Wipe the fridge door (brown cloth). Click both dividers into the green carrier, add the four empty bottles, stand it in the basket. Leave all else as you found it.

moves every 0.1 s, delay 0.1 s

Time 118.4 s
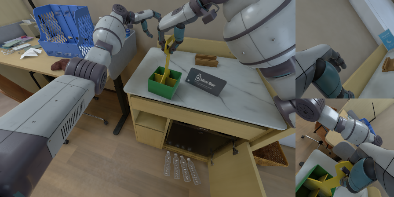C549 R521555370508597525411495545000t521546652i530565654m506565654e622568302 L511565462557577529432564465070t521488653i530397654m506397655e444563332 E503549

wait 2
R499500500t501514495i500491496m500495497 Lt500501500i500499500m500499500
Rt501500500i500499500m500499500
Rt500499500i500501500m500501500
hold
Rt500500499i500501500m500501500
Ri500501500m500501500
Rt500496500i500506500m500506500
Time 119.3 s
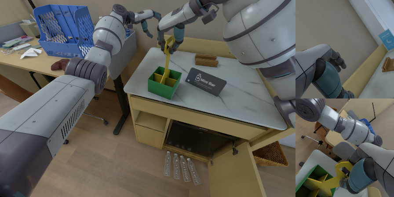C549 R521555370508597525411495545002t521544653i530567654m506566655e621568302 L511564462557577529432564465072t521488653i530396654m506396655e444563332 E503549

Rt500491500i500511500m500511500
Rt500488501i500514500m500514500
Rt500488501i500514501m500514500
Rt500489501i500512501m500512500
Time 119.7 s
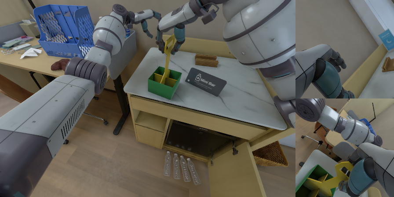C549 R521555370508597525411495545023t521534653i530578654m506578654e621568302 L511564462557577529432564465072t521488653i530396654m506396655e444563332 E503549

Rt500489500i500511500m500512500
Rt500489500i500511500m499511500
Rt500488500i500512500m499512500
Rt500488500i500512500m500511500
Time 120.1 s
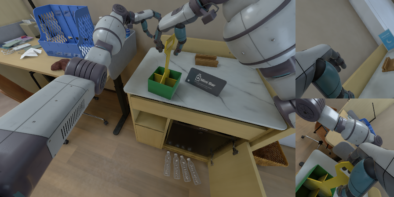C549 R521555370508597525411495545051t521521653i530593655m506593654e621568302 L511564462557577529432564465072t521488653i530396654m506396655e444563332 E503549

Rt500491500i500510500m500509500
Rt500495500m500506500
Rt500499500
hold
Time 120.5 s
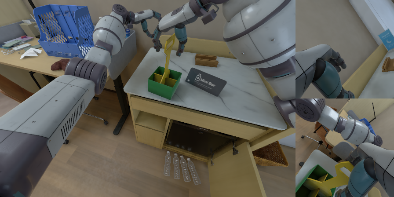C549 R521555370508597525411495545072t521511653i530604655m506604654e621568302 L511564462557577529432564465072t521488653i530396654m506396655e444563332 E503549

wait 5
R500494498 L494503494499499501500
R499483495 L484509482496496503500
R497473493 L474516471494494504500
R495466491 L469518464494494504500e454550478
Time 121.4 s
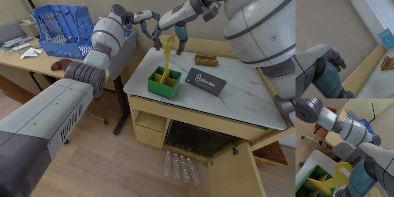C549 R521552369507597525411495545072t521512653i530604655m506604654e621567303 L508566459555578529432562462072t521488653i530396654m506396655e439569330 E503549

R496464490 L467519461493493505500
R496465488499501500500 L467521459493493505500
R494472486498503501500 L468521459493493505500
R487495481497508503500 L467522460493492504500
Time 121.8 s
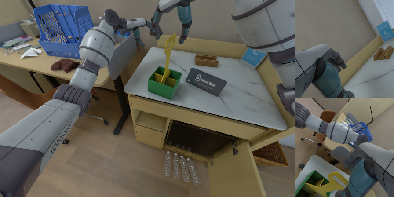C549 R519538365508597525411495545072t521512653i530604655m506604654e619559307 L496574443546584528432553449072t521488653i530396654m506396655e421588321 E503549

R482520477495513504500 L467522460493492504500
R480538475494516505500 L467524459493491504500
R481540476494516505500 L468522460494491504500
R483542476493515505500 L469523460495490503500
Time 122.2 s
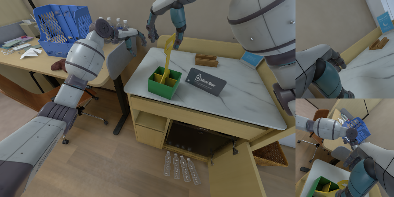C549 R513543356506598518420494559072t521512653i530604655m506604654e617561307 L482583427538589525436545437072t521488653i530396654m506396655e405600308 E503549

R485541476493515504500 L469524459495490502500
R487543476493516504500 L469527459495489501500
R488543476493516503500 L470527459495488501500
R491544476493516503500 L472529460495488500500
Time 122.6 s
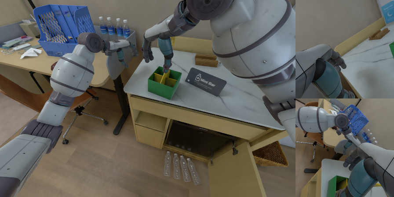C549 R507560346502600508435495576072t521512653i530604655m506604654e616571305 L470593410531592525446539426072t521488653i530396654m506396655e391610292 E503549

R493544477493516503500 L474530460495487500500
R495545477492516503500e499525488 L476534461495486499500
R497545478492515502500 L478536461495485498500e488525450
R499545479493515502500 L480539463495484497500
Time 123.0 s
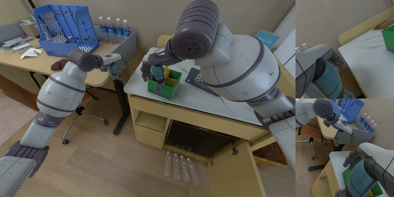C549 R503578336498600498454501589072t521512653i530604655m506604654e615583301 L459605393527593525461534415072t521488653i530396654m506396655e381619274 E503549

R501546479493516502500e509513486 L483542464494484497500
R503546480493516501500e511509486 L486544466493483497500
R505546481493516501500e508516483 L489546468493483496500
R506548481494516501500e503527478 L493549470492483496500
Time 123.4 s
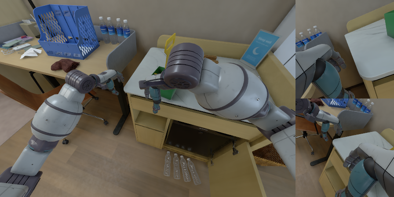C549 R504596327494599489475509596072t521512653i530604655m506604654e618589295 L452621378526593524483529406072t521488653i530396654m506396655e380629253 E503549

R507548483494517501500e504528476 L496551472492482497500
R509548484495517501500e504526475 L500552475491482498500
R510548485495517501500e505526473 L502554477491482498500
R512548487496517500500e506524471 L505553479491483498500
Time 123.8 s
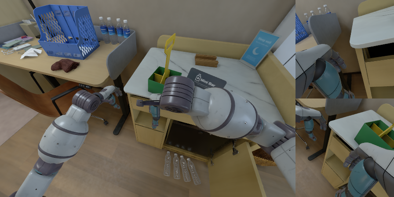C549 R506616320488598483498517599072t521512653i530604655m506604654e620600285 L450641366526594521508519402072t521488653i530396654m506396655e388640236 E503549

R514548489496517500500e507522470 L507554479491483499500
R516548491497517499500e508520470 L509555481490483499500
R518547493498518499500e508518470 L511556482490483499500
R520546496499519499500e508515470 L513554483490483500500
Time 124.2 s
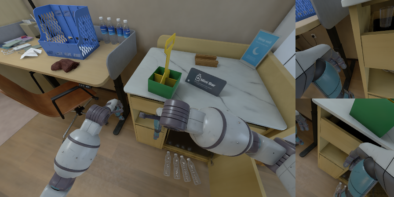C549 R511635315483597481522523595072t521512653i530604655m506604654e623610273 L453662358526595515531507405072t521488653i530396654m506396655e402648224 E503549

R523546498500519499500e509514470 L513555482490483501500
R526545500501519498500e509512472 L514555482491483500500
R528543501501519497500e508509473 L516555482491483500500e527507491
R530540502500519497500e507507475 L518553482491483500500e511501499
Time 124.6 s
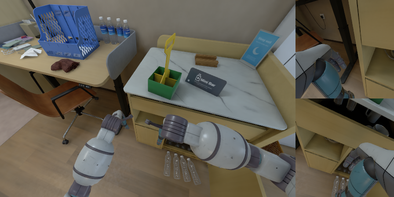C549 R520653314480597485546523586072t521512653i530604655m506604654e626615261 L457683350524597509552494415072t521488653i530396654m506396655e419653216 E503549

R531539502500518497500e507506476 L516553482492482500500e505500504
R534539501500518497500e507505478 L517553481492482500500e505501505
R535537500499518496500e507504479 L518552480492483500500e505501508
R536536499499518496500e505504481 L518550480493483500500e507501509
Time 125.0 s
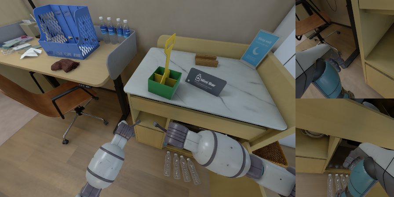C549 R533670315480598490567521571072t521512653i530604655m506604654e630618251 L464704342524597504571485432072t521488653i530396654m506396655e423654216 E503549

R535536498498518496500e504504482 L518550480493483499500e504501512
R536536496498517496500e504504483 L518550479493482498500e502500516
R534532496498516496500e503503485 L516546481493483498500e503500516
R522521497499510497500 L510530487495489499500e504500510
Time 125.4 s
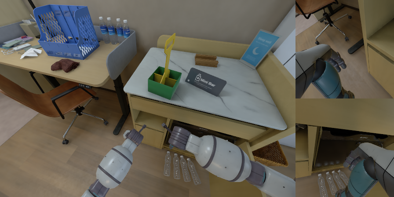C549 R548684315483598492584519551072t521512653i530604655m506604654e631619244 L472725334525597500585478453072t521488653i530396654m506396655e424654221 E503549

R508509499500504499500 L505511495
hold
hold
hold
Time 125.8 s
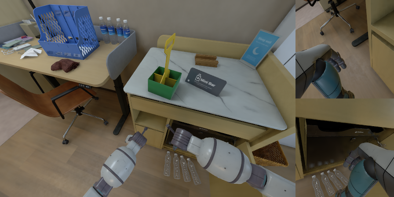C549 R553690314484598493589518543072t521512653i530604655m506604654e632619241 L475733330526597499589476462072t521488653i530396654m506396655e425654223 E503549

hold
L499500500
R499499500 L498499500
hold
hold
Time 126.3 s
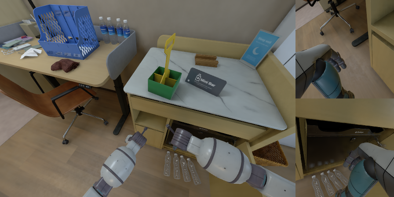C549 R553690314484598493588517543072t521512653i530604655m506604654e632620241 L474732330526597499589476462072t521488653i530396654m506396655e425654223 E503549

hold
hold
Re493510490
Re487519480
Re482524474
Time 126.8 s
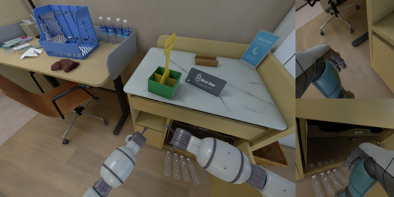C549 R553690314484598493588517543072t521512653i530604655m506604654e631621240 L474732330526597499589476462072t521488653i530396654m506396655e425654223 E503549

Re480523473
R500501500e477524473
Re475523473
Re474523473
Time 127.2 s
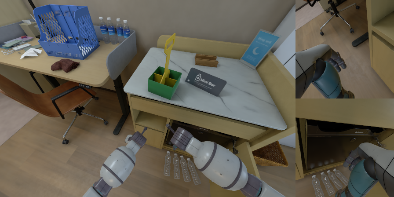C549 R553690314484598492588518543072t521512653i530604655m506604654e624630229 L474732330526597499589476462072t521488653i530396654m506396655e425654223 E503549

Re472522473
Re470522473
R501500500e467521474
Re465520475
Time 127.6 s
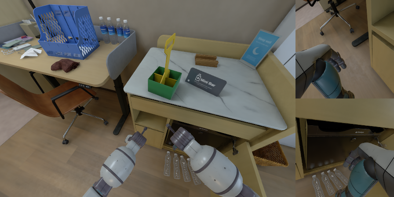C549 R553690314483598492588518543072t521512653i530604655m506604654e613639219 L474732330526597499589476462072t521488653i530396654m506396655e425654223 E503549

Re463519476
R500501499e465516479
Re477509487
hold
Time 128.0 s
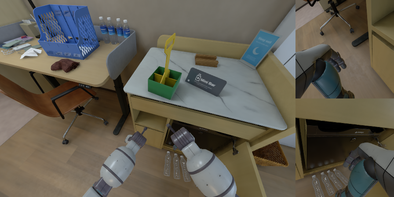C549 R553690314483598492588519543072t521512653i530604655m506604654e599646209 L474732330526597499589476462072t521488653i530396654m506396655e425654223 E503549

hold
R500500500500500499500
hold
hold
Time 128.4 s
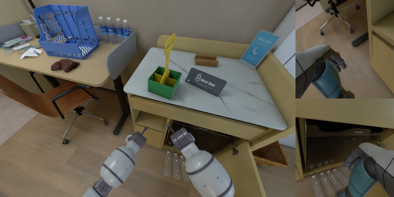C549 R553690314484598492589518543072t521512653i530604655m506604654e596647207 L474732330526597499589476462072t521488653i530396654m506396655e425654223 E503549

Re495502497
Re486505493
Re484506491
hold
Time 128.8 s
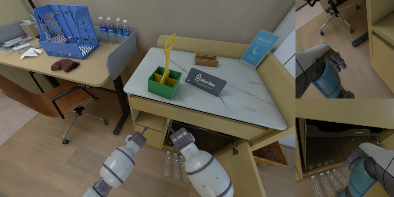C549 R553690314484598492589517543072t521512653i530604655m506604654e594648206 L474732330526597499589476462072t521488653i530396654m506396655e425654223 E503549

R500500500
hold
hold
B500500495
B501499481
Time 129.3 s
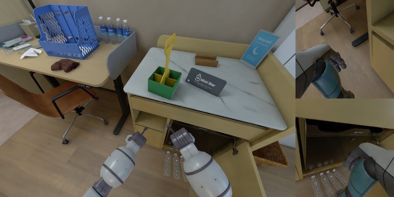C549 R553690314484598492589517543072t521512653i530604655m506604654e592649205 L474732330526597499589476462072t521488653i530396654m506396655e425654223 E503549

L500500500 B501497463
B501496446
B501496437
B501496435
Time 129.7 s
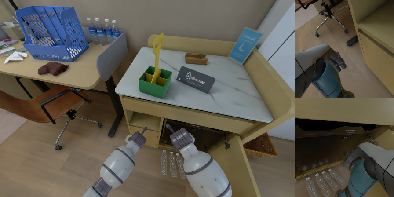C549 R553690314485599492589517543072t521512653i530604655m506604654e592649205 L474732330526597499589475462072t521488653i530396654m506396655e425654223 E503549

B501496442
B501497456
B500498476
hold
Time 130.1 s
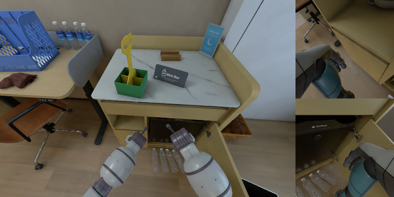C549 R553690314484598492589518543072t521512653i530604655m506604654e592649205 L474732330526597499589476462072t521488653i530396654m506396655e425654223 E503549

hold
hold
hold
hold
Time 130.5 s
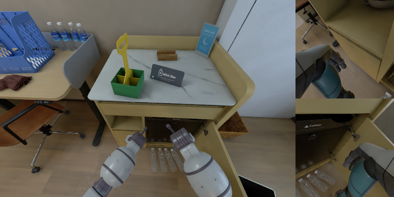C549 R553690314484598492589517543072t521512653i530604655m506604654e592649205 L474732330526597499589476462072t521488653i530396654m506396655e425654223 E503549

hold
R510517506496500505500
R519534512493501511500 L501500500
R525544514495501514500
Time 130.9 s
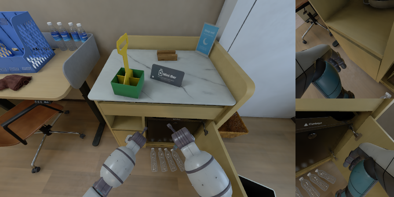C549 R555694316481597489588522542072t521512653i530604655m506604654e592649206 L474732331526597499589476462072t521488653i530396654m506396655e425654224 E503549

R524545512500500514500e509496492 L502500500
R522546508505499511500e511495485
R519546507509499507500e508496482 L501500499
R516547505510499501500e502498483
